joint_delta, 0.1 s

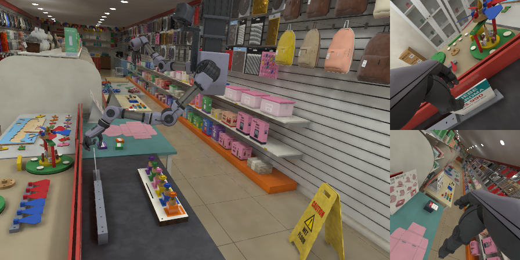R joints 78 47 50 158 94 -152, 540 -746 609, -6 -20 -98, 15 -97 19, 96, tips 15 -12 123, 26 105 124, 5 106 125, -16 106 122, -40 102 103. L joints 33 -1 65 -10 -65 17, 657 287 201, -5 -1 -100, -97 -26 5, 36, tips 15 -22 124, 23 -73 125, 5 -72 125, -11 -40 66, -27 -38 60. Torso joints 628. Base. Camera 309 1682 745, -14 -95 -28, -99 12 8

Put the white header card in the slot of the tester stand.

Rt500500500 L499500489499512502494t500496500i499505500m500505500r500500499l500499500 B500500500
